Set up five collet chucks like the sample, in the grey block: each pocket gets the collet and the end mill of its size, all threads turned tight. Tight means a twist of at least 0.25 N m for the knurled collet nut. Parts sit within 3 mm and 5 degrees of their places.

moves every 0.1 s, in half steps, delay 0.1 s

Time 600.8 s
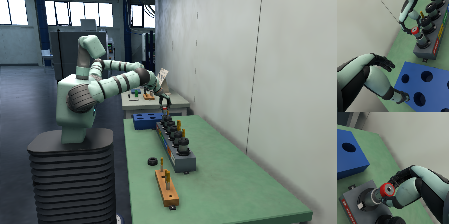C515 R493601634500600500585500552024t513519604i520557606m506554605e464539549 L465585682500600500404500529064t513499604i520423605m505422606e370535690

R502512492
R502524492
R500530496
R497528496
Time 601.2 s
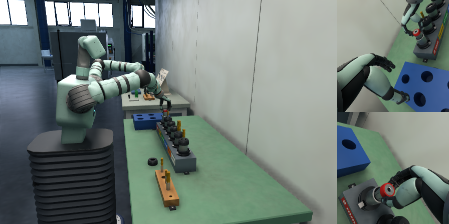C515 R494605633500600500585500552024t513519604i520557606m506554605e465541548 L465585682500600500404500529064t513499604i520423605m505422606e370535690

R497522496
R497510496t501516496
R497500496
hold
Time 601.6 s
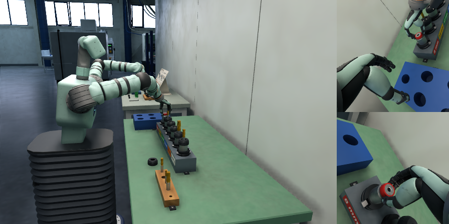C515 R494610633500600500585500552024t513519604i520557606m506554605e465544549 L465585682500600500404500529064t513499604i520423605m505422606e370535690

hold
Rt501508499i499494499m500497499 L500502482500502500500t500505500i500495500m500495500
R499494497t501500500i500499500m500499500 L502508463500506500500t500510499i500492500m500490499
R499492497t500499500i500501500m500501500 L503512444500508500500t500510499i500492500m500489500
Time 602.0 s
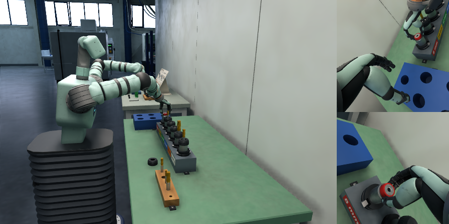C515 R494610633500600500585500552025t513518605i520557606m506554605e465544549 L465586680500600500405500530070t513502604i520420605m505420606e370535690

R497486496t500499500i500502500m500502500 L504514428500510500500i500494499
R498464495t500499500i500502500m500503500 L504518419500512500500i500496499m500497500
R503442490t500496500i500506500m500508500 L507522414500514500500
R516424468t500491500i500510500m500513500e508454470 L508522410500514500500
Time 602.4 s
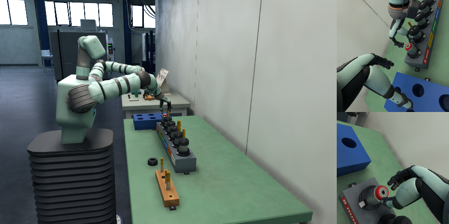C515 R494605633500600500585500552029t513517605i520560606m506557605e465542548 L466590664500600500407500537081t513510603i520413605m505411605e374537691

R531414442t500493500 L506522410500514500500
R546432416t500496500i500505499 L506520410498514499500e549514504
R557458397 L506520410498514499500e555512500
R563478390 L506522411500514500500e561516499
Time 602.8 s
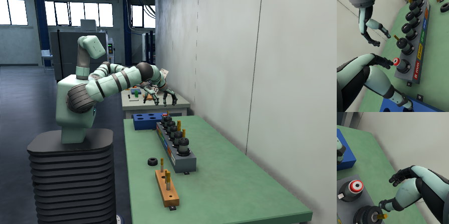C515 R502590619501600501585499552047t513510605i520569605m506569605e469531536 L468596645500600500412500547081t513510603i520411604m505410605e384540692

R565492389 L507522412500514500500e566522497
R564496391 L507522414500514500500e570526494
R563498390 L505522413501514498500
R561498390 L506522411499512497500
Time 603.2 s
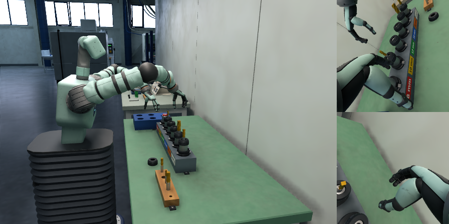C515 R517588596500600501585499552047t513509605i520569605m506569605e475530514 L470601626500600501417499556081t513510603i520411604m505410605e398544691

R561498390 L506522411498514499500
R557498388 L506522411500514500500
R552498385 L507522414500514500500
R537498380e486510420 L505522413498514499500
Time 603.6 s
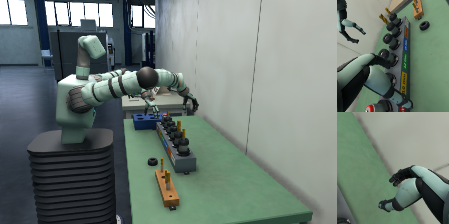C515 R530588571500600501585499552047t513509605i520569605m506569605e476533495 L472607606500600501424500565081t513510603i520411604m505410605e415551686

R520498378e479506416 L505522413498512499500
R503496377e470506412 L505520413500514500500
R487496376e458502408 L507520412501514498500
R470498379 L505522413499512497500
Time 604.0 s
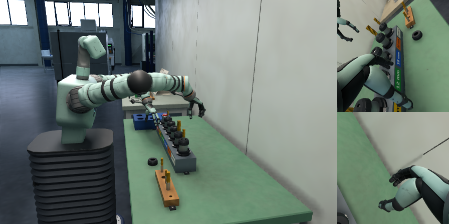C515 R534589544501600501585499552047t513509605i520569605m506569605e471535474 L474613587500600501431499573081t513510603i520411604m505410605e432558675

R461498380 L505524413498514499500
R454496384 L506524416498514499500
R451496387 L507522417498514499500
R448498388 L507522417498514499500
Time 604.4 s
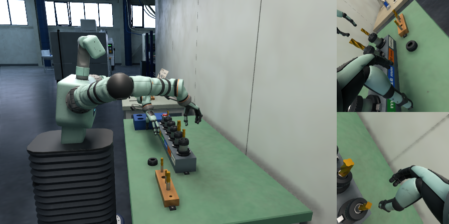C515 R526589517501600501585499552047t513509605i520569605m506569605e457535453 L476618568500600500439500579081t513510603i520411604m505410605e444564660

R446498387 L506522416499512497500
R448496388 L505522418499512497500
R450496389 L507522419500514500500
R450502389 L507524419498514499500
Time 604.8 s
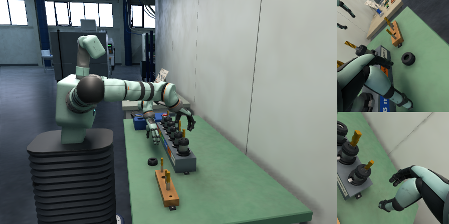C515 R515589491501600501585499552047t513509605i520569605m506569605e437536439 L477624548500600501448499585081t513510603i520411604m505410605e452570643

R450510389 L508526419498512499500
R454530395 L507528428498512499500
R457554406e452510490 L506528438499510497500
R467580430e478514494 L505528458499506497500
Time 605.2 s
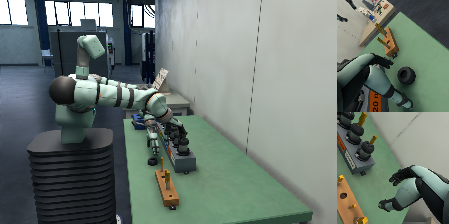C515 R505594467501600501585499552047t513509605i520569605m506569605e418536433 L479631531499600501456499590081t513510603i520411604m505410605e455575625

R478594454 L503524477498504499500
R487580476 L502512492
R493560492
R496530500
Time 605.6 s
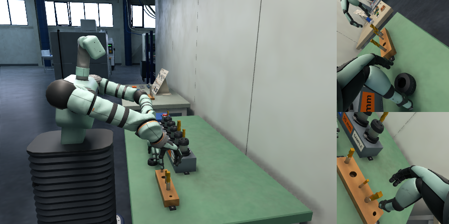C515 R501613457500600501585499552047t513509605i520569605m506569605e416538432 L480635526500600501459499591081t513510603i520411604m505410605e454579618

hold
hold
L497496501
hold
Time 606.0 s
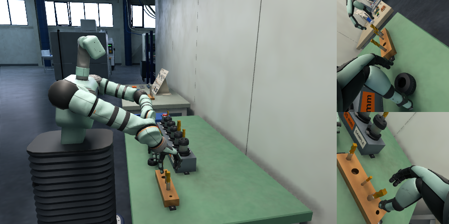C515 R501616457500600500585500552047t513509605i520569605m506569605e418538432 L480635526500600500459500591081t513510603i520411604m505410605e454579618

hold
R498496504 L498496504
R498496508 L497498505
hold
L496496503
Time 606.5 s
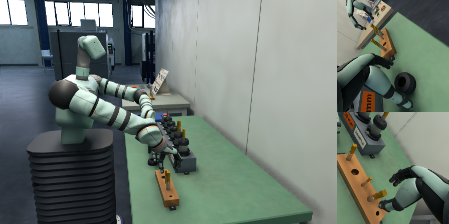C515 R501616458500600500585500552047t513509605i520569605m506569605e418538432 L480635526500600500458500591081t513510603i520411604m505410605e454579618

hold
R496496503
Rt500504500i500498500m500498500 L497500501t500493501i500502501m500502500
R496512503t500506500i500495500m500495500 L497512501t500488501i500508501m500508500
R496528503t500506500i500495500 L497526501t500485501i500512501m500512500
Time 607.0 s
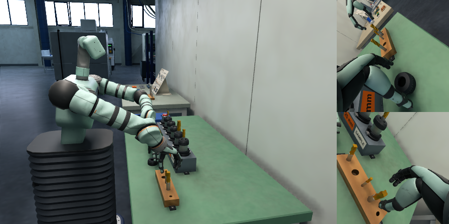C515 R501616458500600500585500552046t513510605i520569605m506569605e418538432 L480636526500600500458500591081t513509604i520411604m505411605e454579618

R496534500t500505500i500495500m500495500 L499528502t500487500i500512500m500512500
R496532500t500504500i500495500m500495500 L499524502t500488500i500511500m500512500
R497528501t500504500i500496500m500495500 L497512501t500494500i500511500m500512500
R497524501t500504500i500496500m500495500 Lt500496500i500499500m500501500
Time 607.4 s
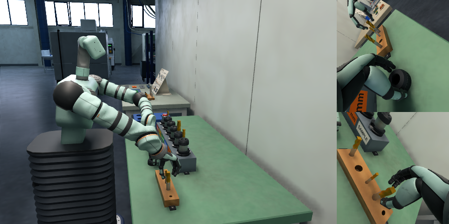C515 R500624458500600501585500552034t513516605i520562605m506563605e422539433 L480642526500600500459500591054t513492605i520426605m505425605e453583617

R496520503t500505500i500496500m500495500 Lt500493500i500498500m500498500
R496516503t500505500i500496500m500495500 Lt500488499i500501500m500499500
R497508501t500505500i500496500m500495500 Lt501485498i499505500m500504499
R497500501t500505500i500496500m500495500 Lt501488498
